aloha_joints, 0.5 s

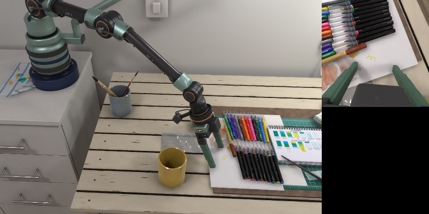R joints -64 87 34 34 -4, 297 596 775, 19 38 -91, 92 -39 3, 80. Camera 868 447 1462, -75 -3 -66, -5 100 0
[-1.108, 1.521, 0.601, 0.586, -0.070, 1.00]

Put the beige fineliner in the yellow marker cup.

[-1.110, 1.560, 0.552, 0.595, -0.068, 1.00]
